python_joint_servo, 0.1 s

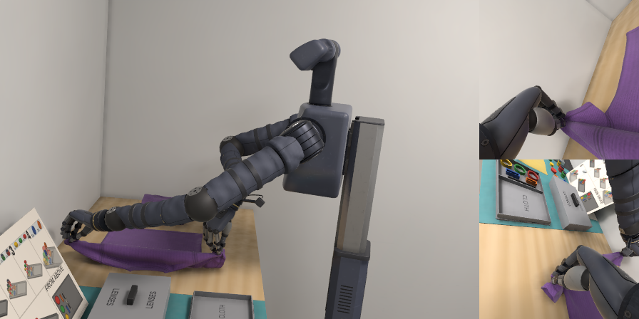R joints 67 1 -108 110 35 -68 59, 298 144 881, -1 -15 -99, 48 87 -13, 0, tips 15 40 126, 20 53 126, 4 50 126, -12 47 121, -28 49 109. L joints 51 34 -68 55 3 -1 44, 756 255 878, 58 1 -81, -71 49 -50, 0, tips 12 -38 125, 18 -50 125, 3 -50 125, -12 -47 122, -27 -49 109. Torso joints 774. Base. Camera -98 1748 1536, 21 -95 -21, -97 -24 9
right.servo_j([1.178, 0.016, -1.881, 1.914, 0.618, -1.185, 1.036])
right.gripper.move(0.000)
right.move_thumb(0.015, 0.040, 0.126)
right.move_index(0.020, 0.053, 0.126)
right.move_middle(0.004, 0.050, 0.126)
right.move_ring(-0.012, 0.047, 0.121)
right.move_little(-0.028, 0.049, 0.109)
left.servo_j([0.888, 0.594, -1.194, 0.958, 0.047, -0.023, 0.766])
left.gripper.move(0.000)
left.move_thumb(0.012, -0.038, 0.125)
left.move_index(0.018, -0.050, 0.125)
left.move_middle(0.003, -0.050, 0.125)
left.move_ring(-0.012, -0.047, 0.122)
left.move_little(-0.027, -0.049, 0.109)
torso.move(0.774)
base.move(0.000, 0.000, 0.000)

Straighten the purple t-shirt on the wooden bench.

right.servo_j([1.148, 0.048, -1.908, 1.909, 0.558, -1.149, 1.058])
right.move_thumb(0.018, 0.068, 0.116)
right.move_index(0.019, 0.036, 0.119)
right.move_middle(0.005, 0.043, 0.122)
right.move_ring(-0.012, 0.046, 0.121)
left.servo_j([0.868, 0.545, -1.165, 0.907, 0.034, -0.040, 0.754])
left.move_thumb(0.018, -0.063, 0.115)
left.move_index(0.019, -0.038, 0.121)
left.move_middle(0.004, -0.045, 0.123)
